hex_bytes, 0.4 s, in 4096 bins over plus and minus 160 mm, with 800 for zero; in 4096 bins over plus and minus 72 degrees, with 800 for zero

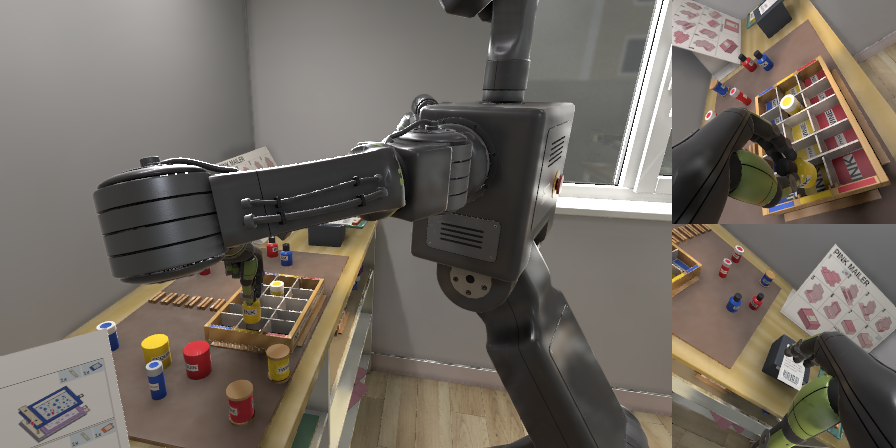R 141 251 1125, 1 100 0, -97 1 23, 96, tips 15 -12 123, 21 106 124, 4 106 125, -13 107 122, -28 104 102. L -166 390 690, 0 100 -1, -5 -1 -100, 13, tips 15 -33 125, 24 -59 125, 6 -62 125, -10 -43 56, -22 -42 51. Base. Camera 1301, 0 33 94, 100 0 0

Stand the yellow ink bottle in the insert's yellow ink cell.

80080080080080080000080080080080080080080080080080080080080080080080D807916800800800FFF800800800800800800800800800800800800800800800800800800
